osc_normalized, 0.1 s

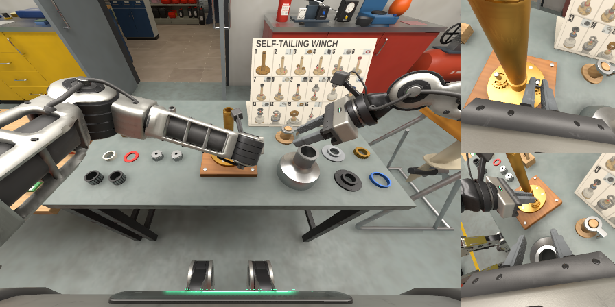R 428 -193 175, 27 58 -76, 90 -43 -1, 49. L 487 -35 84, 74 -1 -67, -1 -100 1, 12. Base. Head 0 50. Camera 117 0 469, 64 0 -77, 0 -100 0

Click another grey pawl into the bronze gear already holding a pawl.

[0.000, 0.000, 0.000, 0.000, 0.000, 0.000, 0.10, 0.000, 0.000, -0.021, 0.000, 0.000, 0.000, 1.00, 0.000, 0.000, 0.000, 0.000, 0.000]
